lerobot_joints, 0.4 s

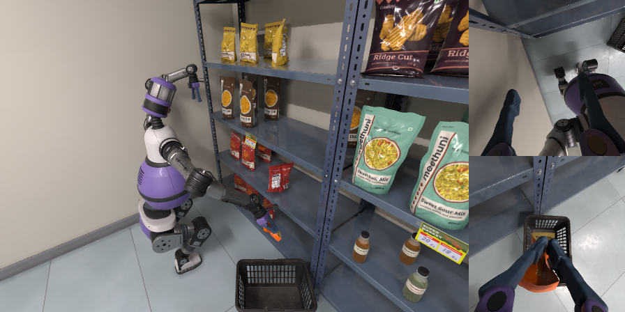R joints 37 98 -79 99 -140 34 88, 354 -691 586, 39 -42 -82, -73 -68 0, 0. L joints 159 35 -129 85 -39 105 -142, 410 260 1092, 0 0 -100, 0 -100 0, 100. Torso joints 10. Camera -188 -1311 1482, 43 77 -48, 85 -52 -8
{"right_j1.pos": 36.7, "right_j2.pos": 98.5, "right_j3.pos": -78.8, "right_j4.pos": 99.3, "right_j5.pos": -139.8, "right_j6.pos": 33.6, "right_j7.pos": 88.0, "right_grip.pos": 0, "left_j1.pos": 159.2, "left_j2.pos": 35.2, "left_j3.pos": -128.5, "left_j4.pos": 85.5, "left_j5.pos": -39.4, "left_j6.pos": 105.0, "left_j7.pos": -142.2, "left_grip.pos": 100, "t1.pos": 9.6}

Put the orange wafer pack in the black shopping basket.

{"right_j1.pos": 32.6, "right_j2.pos": 89.5, "right_j3.pos": -82.9, "right_j4.pos": 91.8, "right_j5.pos": -141.7, "right_j6.pos": 33.2, "right_j7.pos": 98.4, "right_grip.pos": 0, "left_j1.pos": 159.2, "left_j2.pos": 35.2, "left_j3.pos": -128.5, "left_j4.pos": 85.6, "left_j5.pos": -39.5, "left_j6.pos": 105.0, "left_j7.pos": -142.2, "left_grip.pos": 100, "t1.pos": 9.6}
